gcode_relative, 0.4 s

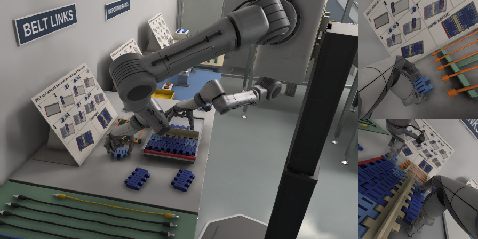R 415 29 56, 13 0 -99, 96 26 13, 104, tips 9 -10 133, 25 112 135, 7 113 135, -11 43 71. L 555 278 19, 4 2 -100, -87 -48 -4, 45, tips 13 -19 134, 25 -80 135, 7 -80 135, -11 -45 61. Base. Camera -55 1087 729, 36 -80 -48, -90 -44 6

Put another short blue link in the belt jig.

T1 G91 G1 X0.4 Y-0.5 Z11.3
T2 G91 G1 X0.1 Y0.6 Z-0.4 A0.0 B0.0 C0.0 S29.9
T2 M100 (thumb) -1.0 -0.6 -0.2
T2 M100 (ring) 0.0 -1.5 -0.5
